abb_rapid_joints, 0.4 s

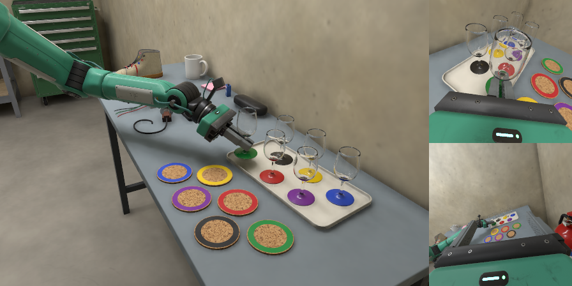R joints 31 14 -17 132 -121 65 7, 516 -15 392, 45 89 -7, 86 -46 -23, 110. L joints -15 48 14 100 -129 28 -2, 580 580 63, 90 1 -44, 1 -100 0, 7. Torso joints 678. Camera 866 -92 468, -43 76 -48, 87 49 -1
T_ROB_R: MoveAbsJ [30.5,14.0,-17.4,131.7,-120.6,65.4,6.5], vmax, fine, tool0;
T_ROB_R: g_MoveTo 110.0;
T_ROB_L: MoveAbsJ [-14.9,48.2,13.6,99.9,-129.3,27.8,-1.6], vmax, fine, tool0;
T_ROB_L: g_MoveTo 6.9;
Set_torso [677.7];

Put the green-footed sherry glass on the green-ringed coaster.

T_ROB_R: MoveAbsJ [30.5,14.0,-17.4,131.7,-120.6,65.3,6.4], vmax, fine, tool0;
T_ROB_L: MoveAbsJ [-8.0,53.4,2.9,101.6,-120.9,27.5,-6.9], vmax, fine, tool0;
T_ROB_L: g_MoveTo 0.0;
